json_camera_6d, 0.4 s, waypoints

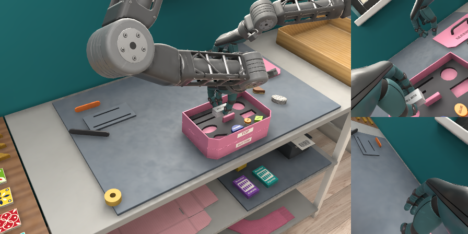R 169 -183 1270, 0 77 64, -89 -29 35, 25, tips 15 26 124, 23 66 125, 6 67 125, -10 40 66. L 138 -28 1083, -1 76 65, 53 56 -64, 20, tips 14 -31 124, 23 -65 126, 6 -65 125, -10 -43 56. Base. Camera 1560, 0 -77 -64
{"right": {"position": [0.169, -0.183, 1.270], "rotation": [-0.450, 0.568, -0.689, -0.893, -0.288, 0.345], "gripper": 0.025, "thumb": [0.015, 0.026, 0.124], "index": [0.023, 0.066, 0.125], "middle": [0.006, 0.067, 0.125], "ring": [-0.010, 0.040, 0.066]}, "left": {"position": [0.138, -0.028, 1.083], "rotation": [0.851, -0.337, 0.403, 0.525, 0.559, -0.642], "gripper": 0.020, "thumb": [0.014, -0.031, 0.124], "index": [0.023, -0.065, 0.126], "middle": [0.006, -0.065, 0.125], "ring": [-0.010, -0.043, 0.056]}, "base": [0.000, 0.000, 0.000]}

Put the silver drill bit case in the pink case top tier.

{"right": {"position": [0.169, -0.183, 1.270], "rotation": [-0.450, 0.568, -0.689, -0.893, -0.289, 0.345], "gripper": 0.026, "thumb": [0.015, 0.026, 0.124], "index": [0.023, 0.066, 0.126], "middle": [0.006, 0.067, 0.125], "ring": [-0.010, 0.040, 0.065]}, "left": {"position": [0.227, -0.043, 1.133], "rotation": [0.856, -0.335, 0.395, 0.518, 0.567, -0.641], "gripper": 0.005, "thumb": [0.015, -0.041, 0.121], "index": [0.022, -0.059, 0.124], "middle": [0.006, -0.060, 0.123], "ring": [-0.010, -0.043, 0.056]}, "base": [0.000, 0.000, 0.000]}
